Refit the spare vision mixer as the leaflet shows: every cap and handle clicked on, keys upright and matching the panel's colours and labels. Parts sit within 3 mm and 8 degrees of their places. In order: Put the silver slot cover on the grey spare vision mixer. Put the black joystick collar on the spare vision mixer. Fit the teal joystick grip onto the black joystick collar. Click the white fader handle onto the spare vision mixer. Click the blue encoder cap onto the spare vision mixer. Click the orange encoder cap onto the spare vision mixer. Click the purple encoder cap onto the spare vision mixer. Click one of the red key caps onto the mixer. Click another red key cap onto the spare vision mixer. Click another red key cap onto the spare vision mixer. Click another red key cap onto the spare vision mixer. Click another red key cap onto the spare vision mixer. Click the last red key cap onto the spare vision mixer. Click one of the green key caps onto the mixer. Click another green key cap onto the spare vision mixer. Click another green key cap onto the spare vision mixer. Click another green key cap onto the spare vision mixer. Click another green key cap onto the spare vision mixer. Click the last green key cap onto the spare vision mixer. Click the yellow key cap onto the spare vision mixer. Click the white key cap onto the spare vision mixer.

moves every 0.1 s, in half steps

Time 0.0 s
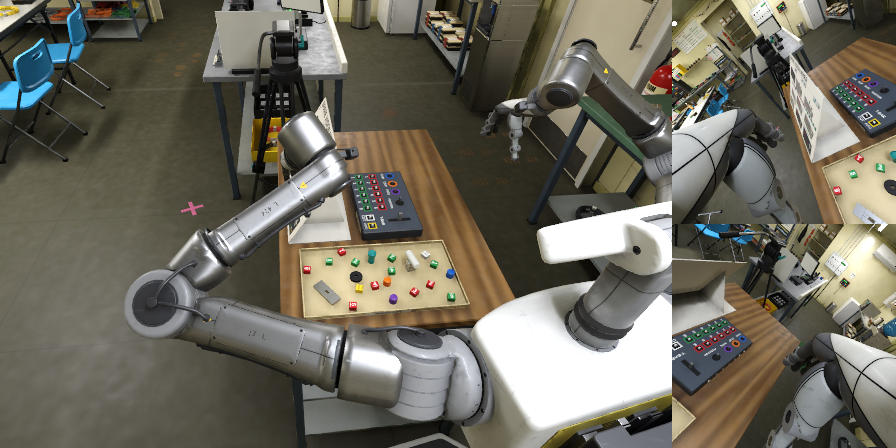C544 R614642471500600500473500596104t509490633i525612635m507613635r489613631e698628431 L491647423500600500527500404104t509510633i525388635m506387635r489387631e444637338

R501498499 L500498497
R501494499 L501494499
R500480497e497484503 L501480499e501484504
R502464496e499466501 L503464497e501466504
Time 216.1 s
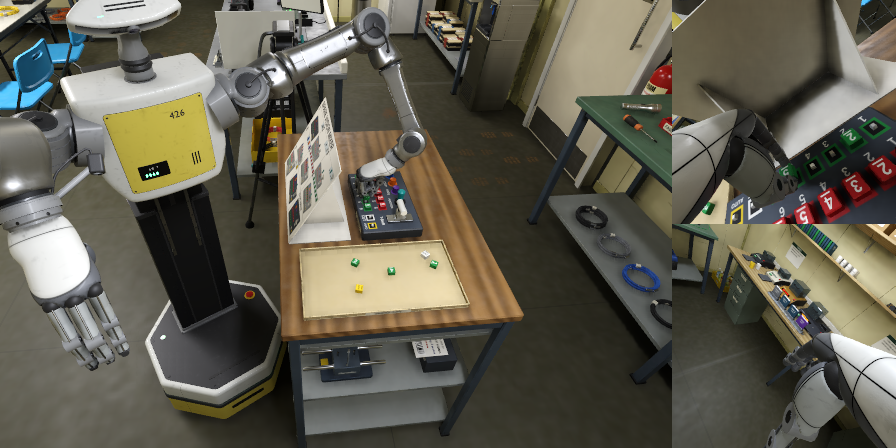C544 R430623325500600500557500418104t509490633i525612635m507613635r489613631e337608336 L535711501495600500599505513005t516465634i517436635m507452568r489453560e529601547

Lt505464484
Lt505464483
L497498500t505464483
Lt505464483
Lt505464483
Lt505464483
Lt505464484
L497500500499498499500t505464484
L497504500500494497500t505464483
L496504501t505464483
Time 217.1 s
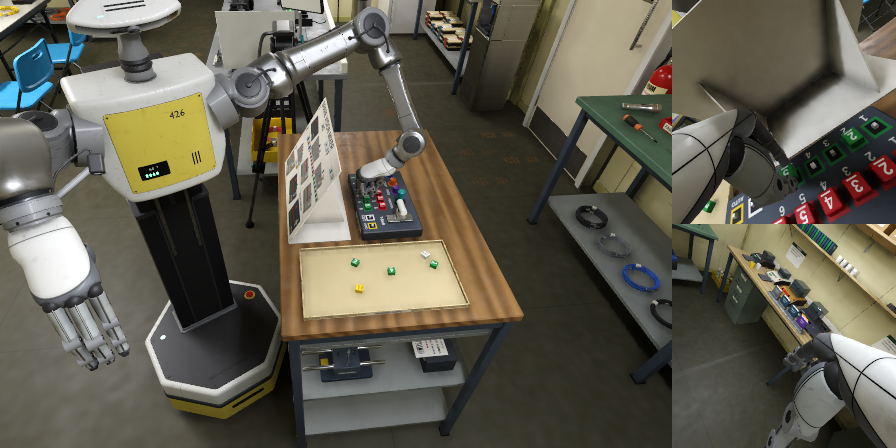C544 R430623325500600500557500418104t509490633i525612635m507613635r489613631e337608336 L535711500496600500599504515005t516465634i517436635m507452568r489453560e529601547

L496504501t505464483
L496506501t505464483
L497512500t505464483
L497514500t505464483
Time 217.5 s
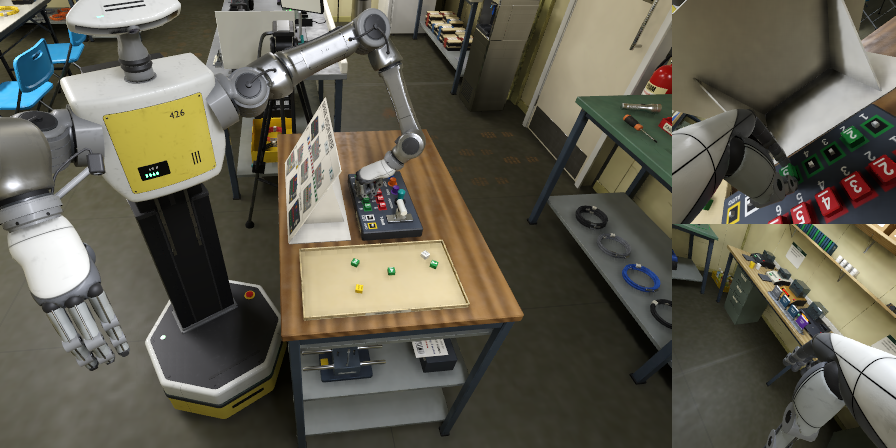C544 R430623325500600500557500418104t509490633i525612635m507613635r489613631e337608336 L535713500496600500599504516005t516465634i517436635m507452568r489453560e529602547

L497516500t505464483
L497514500t505464484
Lt505465484
L497508500t504465483i507536481
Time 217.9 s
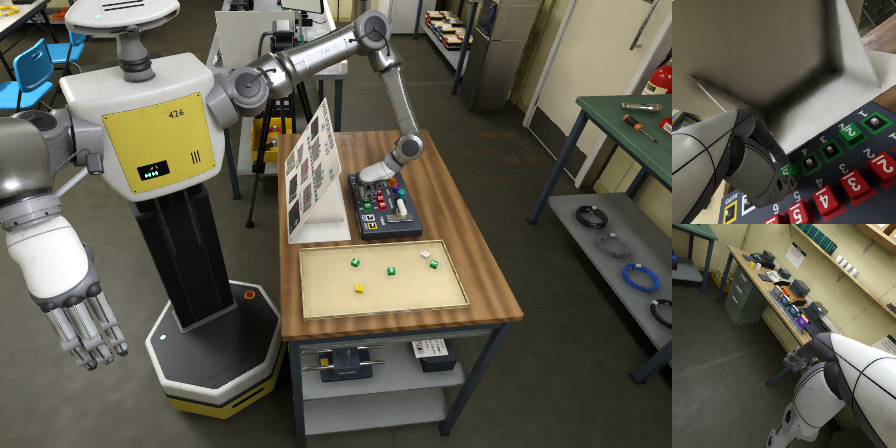C544 R429623325500600500557500418104t509490633i525612635m507613635r489613631e337608336 L535714501497600500599503516005t516465634i517436635m507452568r489453560e530603546

L497504500t504465483
L497498500t504465484
L497490500t504465484
Lt504465484
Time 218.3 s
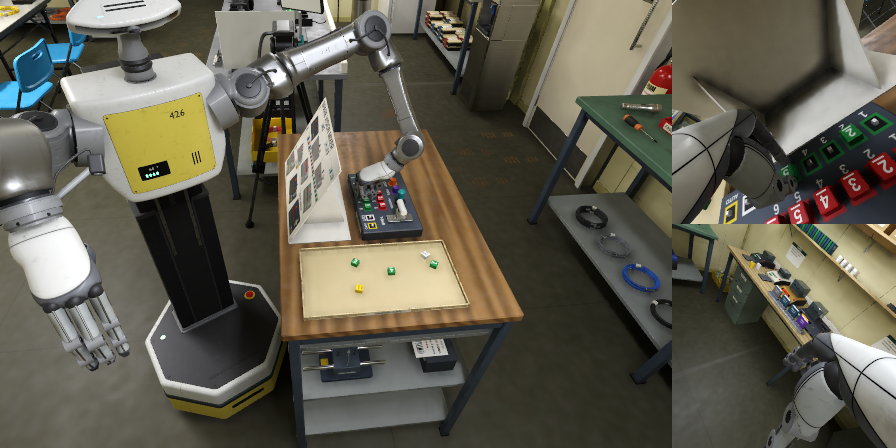C544 R430623325500600500557500418104t509490633i525612635m507613635r489613631e337609336 L535714501496600500599504516005t516465634i517436635m507452568r489453560e529602547

L497496500t504464484
Lt504464484
L497496500t504464484
Lt504464483i507535481
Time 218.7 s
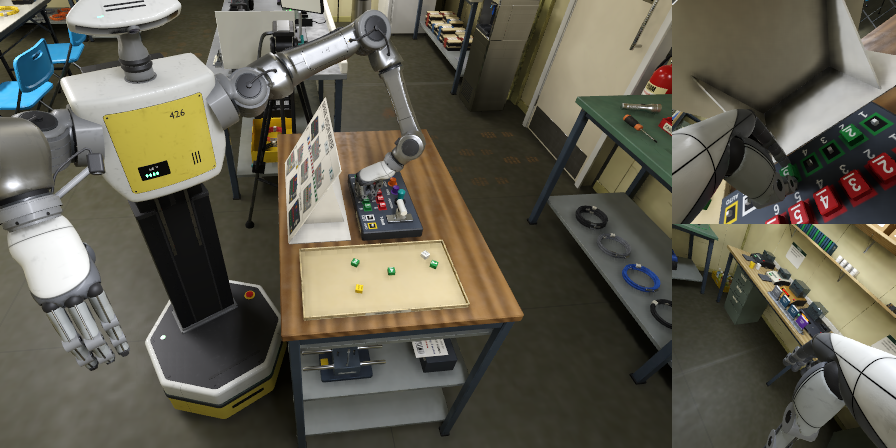C544 R430623325500600500557500418104t509490633i525612635m507613635r489613631e337608336 L535714501496600500599504516005t516465634i517436635m507452568r489453560e529602547

Lt504464483
Lt504464483
Lt502481494i503519493
L497498500t500501500i500501500
Li500499500
hold
L497496500t500500499i500500499
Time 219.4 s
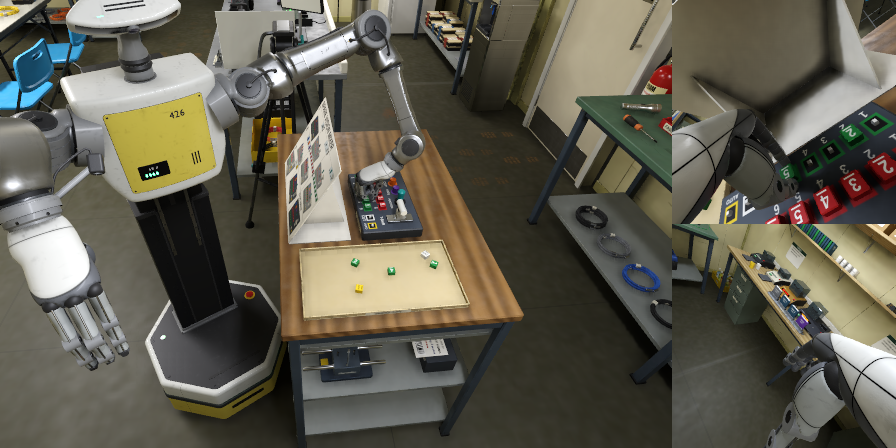C544 R430623325500600500557500418104t509490633i525612635m507613635r489613631e337608336 L535714500496600500599504516009t516467634i517433636m507452568r489453560e530602547

Li500499500
L497490500t499504500i499496500m500500501
L497484500t499508501i499491500m500500502r500502505
L496480501t498510501i499489500m500501508
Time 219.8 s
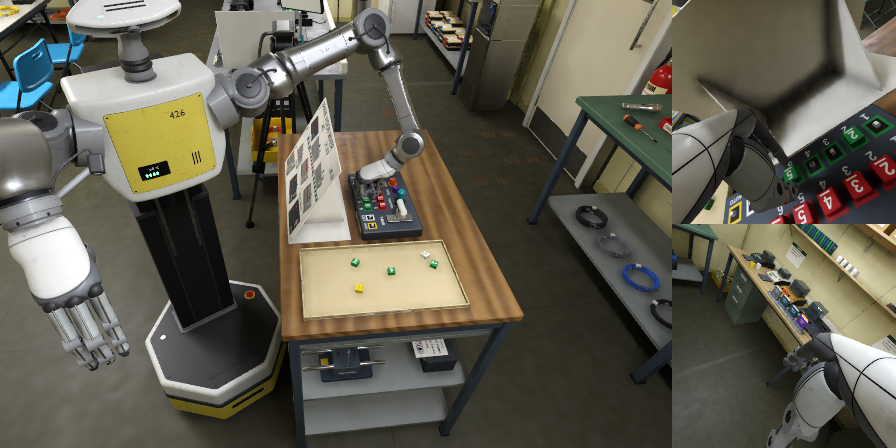C544 R430623325500600500557500418104t509490633i525612635m507613635r489613631e337608336 L535712500496600500599504516017t515473634i516427636m507452569r489454563e529601547

L499480501t499507500i500492500m500501505r500501506
L503472495500502500500t499503500m500501507r500501506
L511458482500506500500m500500506
L525448465500510500500r500501504
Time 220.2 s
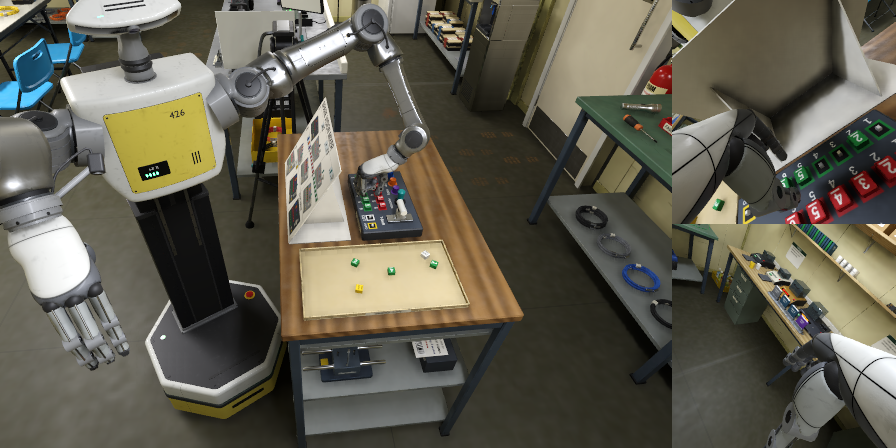C544 R430623325500600500557500418104t509490633i525612635m507613635r489613631e337608336 L537705498496600500599504513025t514478634i516421636m507453578r489456570e528599548

L541446444500516497500r500501502
L554452428500522497500m500500501
L558458418501526499500e543530434
L561468416501526499500e549532416
